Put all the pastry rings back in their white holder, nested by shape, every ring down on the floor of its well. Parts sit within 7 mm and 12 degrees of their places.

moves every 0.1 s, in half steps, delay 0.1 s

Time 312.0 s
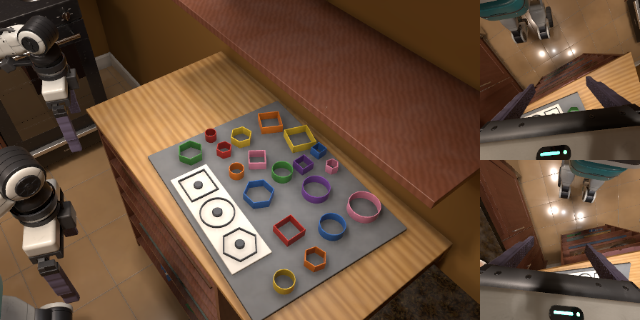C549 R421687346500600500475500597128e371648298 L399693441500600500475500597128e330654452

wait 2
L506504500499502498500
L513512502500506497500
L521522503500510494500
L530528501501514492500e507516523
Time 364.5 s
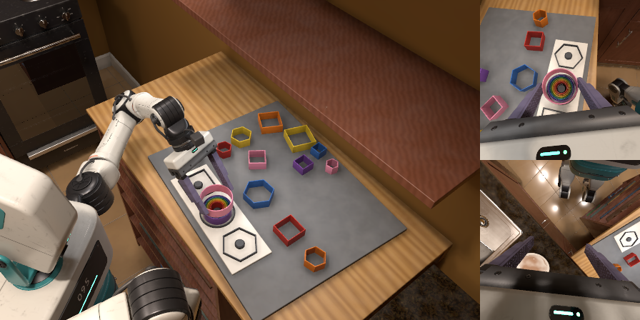C549 R477687299500600500521500598128e410648278 L485733415540585467436500423086e420717488

L500524500
L500528500
L500532500
L500534500498500501508
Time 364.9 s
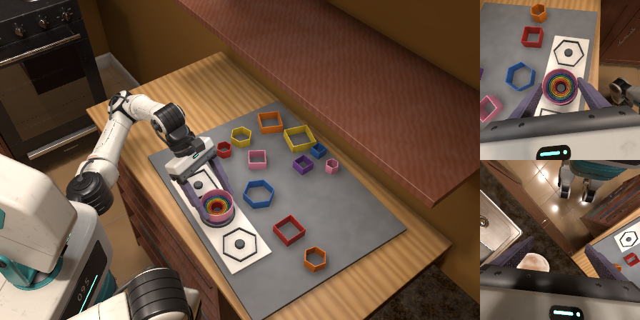C549 R477687299500600500521500598128e410648278 L485740415540585467436500423086e416718488

L500522500
L500510500
hold
hold
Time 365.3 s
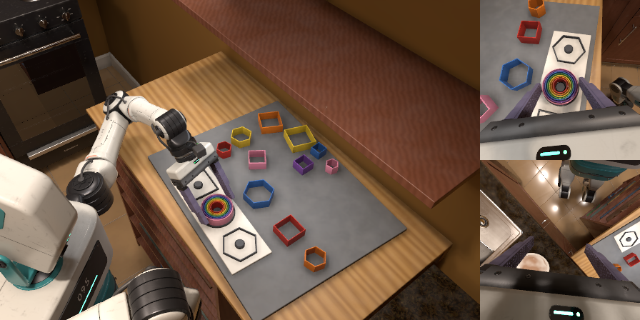C549 R477687299500600500521500598128e410648278 L485743415540585466436499423094e413718488

hold
L500500500
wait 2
L500474500
L504450502500498500460
L520462511502492499460
L541486520500486500460
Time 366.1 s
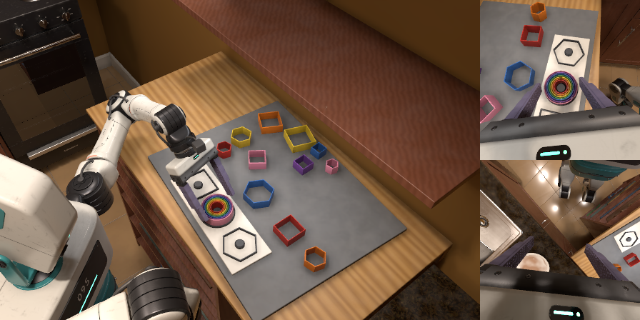C549 R477687298500600500521500598128e410648278 L486737416541585467437500422094e419717488

L566498530500476500500
L585500540500468500468
L592500545502466499500
L593500547502464499500
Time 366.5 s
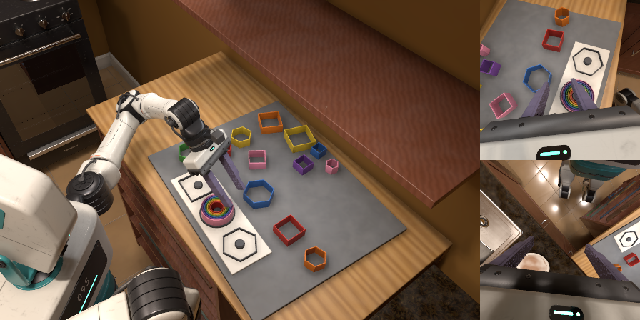C549 R477687299500600500521500598128e410648278 L499736422545585474451499413054e425716487

L596500547502464499500
L597500548502464499500e551492480
L596500547502464499500e551486477
L596498547500464497500
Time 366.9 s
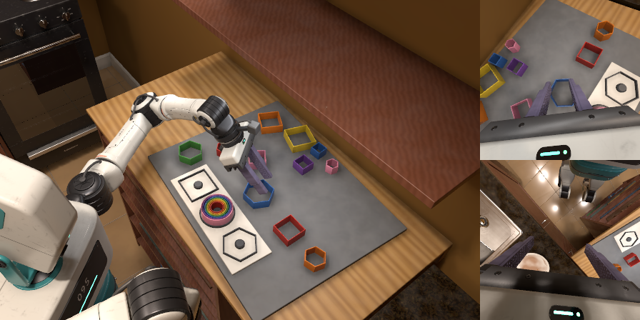C549 R477687299500600500521500598128e410648278 L520736432550586487476499403044e437715483

L596500547500464497500
L596500547502464499500
L596500547502464499500
L596500547503464497500
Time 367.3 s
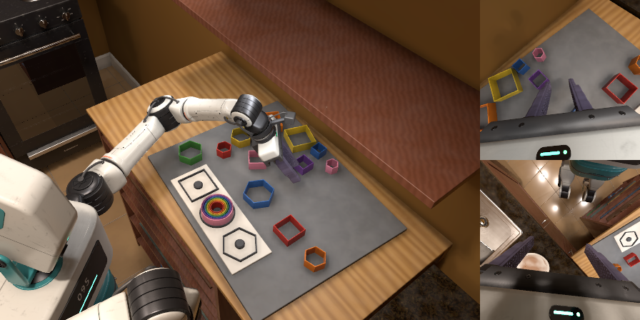C549 R477687299500600500521500598128e410648278 L541736442551586501502499400044e450713476

L593498547503466497500
L585498543500468497500
L567506535502474496500
L548512525503482497500
